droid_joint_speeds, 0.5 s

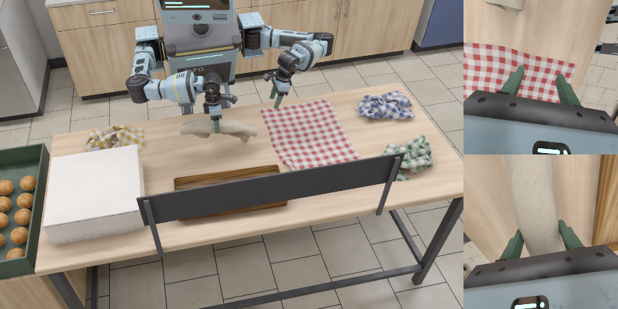R joints 124 14 -83 90 90 -96 -12, 514 -11 140, 7 1 -100, 100 -4 7, 63. L joints 120 67 -76 120 106 -90 -35, 428 268 153, 0 -26 -97, -100 0 0, 60. Torso joints 364. Base. Camera 1908 -170 1386, -69 11 -71, 19 98 -3

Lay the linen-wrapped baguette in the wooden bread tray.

[0.00, 0.00, 0.00, 0.00, 0.00, 0.00, 0.00, 0.45, 0.00, 0.00, 0.00, 0.00, 0.00, 0.00, 0.00, 0.45, 0.000, 0.037, 0.000, 0.000]
